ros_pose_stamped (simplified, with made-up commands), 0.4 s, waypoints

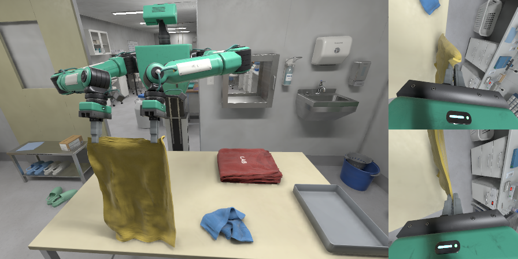R 749 -110 406, 43 0 -90, 90 1 43, 3. L 754 96 410, 43 0 -90, 90 0 43, 4. Base. Camera 1257 277 679, -90 -9 -42, -8 100 -4
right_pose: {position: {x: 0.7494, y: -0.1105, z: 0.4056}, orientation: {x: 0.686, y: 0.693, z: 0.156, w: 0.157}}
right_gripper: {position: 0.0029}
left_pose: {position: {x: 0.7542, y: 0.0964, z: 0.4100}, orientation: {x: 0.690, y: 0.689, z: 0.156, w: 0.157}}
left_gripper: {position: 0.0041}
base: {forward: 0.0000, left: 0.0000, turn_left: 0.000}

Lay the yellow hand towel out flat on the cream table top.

right_pose: {position: {x: 0.6295, y: -0.1115, z: 0.3127}, orientation: {x: 0.692, y: 0.699, z: 0.129, w: 0.125}}
right_gripper: {position: 0.0005}
left_pose: {position: {x: 0.6347, y: 0.0960, z: 0.3164}, orientation: {x: 0.696, y: 0.695, z: 0.127, w: 0.128}}
left_gripper: {position: 0.0017}
base: {forward: 0.0000, left: 0.0002, turn_left: 0.000}
